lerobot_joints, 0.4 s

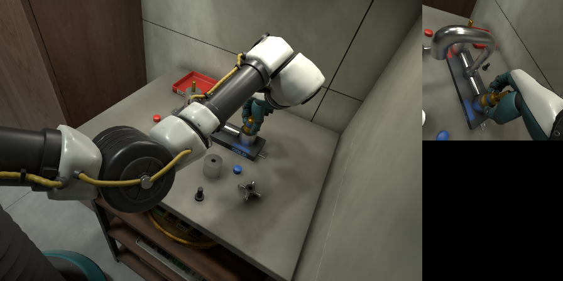R joints 48 35 61 53 -85 -47, 586 -464 80, 0 0 -100, 84 54 0, 28, tips 15 25 124, 25 68 126, 6 68 126, -9 41 57, -22 41 52. Torso joints 353. Base. Camera 73 -540 500, 68 23 -70, 43 -90 11
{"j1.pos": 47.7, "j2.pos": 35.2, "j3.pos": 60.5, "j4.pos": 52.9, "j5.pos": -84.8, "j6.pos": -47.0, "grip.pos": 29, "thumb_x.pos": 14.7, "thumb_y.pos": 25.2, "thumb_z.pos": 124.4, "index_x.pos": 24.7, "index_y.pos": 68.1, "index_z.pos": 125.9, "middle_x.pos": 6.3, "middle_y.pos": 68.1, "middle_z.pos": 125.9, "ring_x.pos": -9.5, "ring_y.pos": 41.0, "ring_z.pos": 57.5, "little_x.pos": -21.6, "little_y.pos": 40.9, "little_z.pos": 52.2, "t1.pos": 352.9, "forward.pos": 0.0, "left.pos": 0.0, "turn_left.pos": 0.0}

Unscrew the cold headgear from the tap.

{"j1.pos": 35.8, "j2.pos": 32.1, "j3.pos": 78.9, "j4.pos": 29.7, "j5.pos": -77.3, "j6.pos": -1.6, "grip.pos": 38, "thumb_x.pos": 14.6, "thumb_y.pos": 22.3, "thumb_z.pos": 124.3, "index_x.pos": 24.6, "index_y.pos": 72.0, "index_z.pos": 125.8, "middle_x.pos": 6.4, "middle_y.pos": 72.1, "middle_z.pos": 125.8, "ring_x.pos": -9.6, "ring_y.pos": 41.2, "ring_z.pos": 58.2, "little_x.pos": -21.4, "little_y.pos": 40.8, "little_z.pos": 52.3, "t1.pos": 352.9, "forward.pos": 0.1, "left.pos": -0.1, "turn_left.pos": 0.0}
